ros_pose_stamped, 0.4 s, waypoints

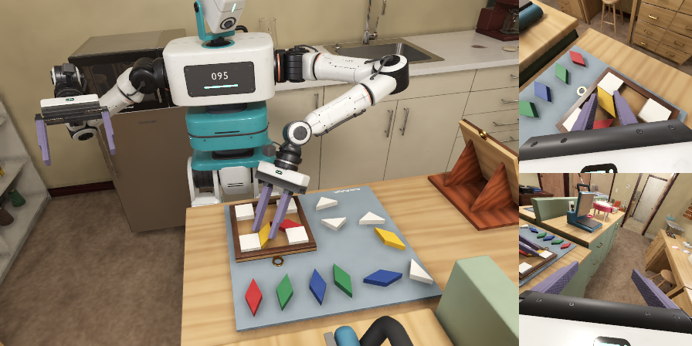R 433 -322 269, 84 31 -44, 40 -91 11, 128. L 507 97 50, 48 -38 -79, -62 -78 0, 40. Base. Camera 1144 90 669, -82 1 -57, 5 100 -6
right_pose: {position: {x: 0.4327, y: -0.3220, z: 0.2693}, orientation: {x: -0.824, y: -0.200, z: -0.526, w: 0.062}}
right_gripper: {position: 0.1280}
left_pose: {position: {x: 0.5071, y: 0.0971, z: 0.0504}, orientation: {x: 0.893, y: -0.312, z: 0.308, w: 0.105}}
left_gripper: {position: 0.0397}
base: {forward: 0.0000, left: 0.0000, turn_left: 0.000}

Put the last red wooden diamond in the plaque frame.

right_pose: {position: {x: 0.4336, y: -0.3218, z: 0.2692}, orientation: {x: -0.824, y: -0.204, z: -0.526, w: 0.063}}
left_pose: {position: {x: 0.5087, y: 0.0969, z: 0.0518}, orientation: {x: 0.893, y: -0.312, z: 0.306, w: 0.105}}
base: {forward: -0.0005, left: 0.0000, turn_left: 0.000}
